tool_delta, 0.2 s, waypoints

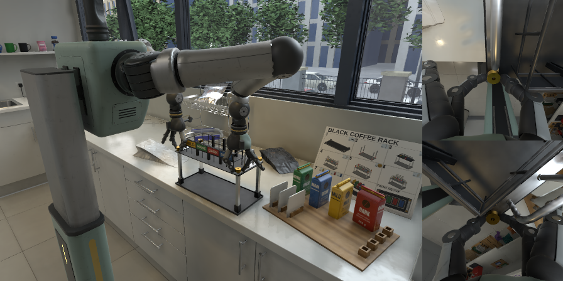R 96 456 934, 0 100 0, 99 0 14, 24, tips 0 -22 144, 23 93 137, 0 20 146, -23 92 138. L -164 456 1178, 1 100 -1, 68 -1 -74, 21, tips 0 22 144, 23 -97 134, 0 -17 145, -23 -97 134. Base. Camera 661, -1 34 94, 100 2 0

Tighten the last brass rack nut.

R499501500500500500480t500511496i500500500m500483494r500505497 L501500500500500500482t500487496i500505504m500518494r500505503 B500500500
